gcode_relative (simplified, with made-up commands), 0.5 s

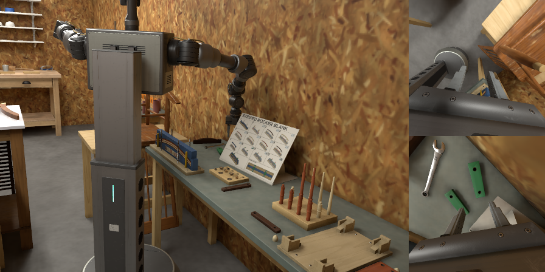R 536 -455 109, 0 0 -100, 5 -100 0, 55. L 447 315 307, 0 0 -100, 95 -32 0, 48. Base. Camera -1503 -619 667, 95 16 -27, 18 -98 5

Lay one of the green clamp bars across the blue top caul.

T1 G91 G1 X0.2 Y-0.4 Z-13.8
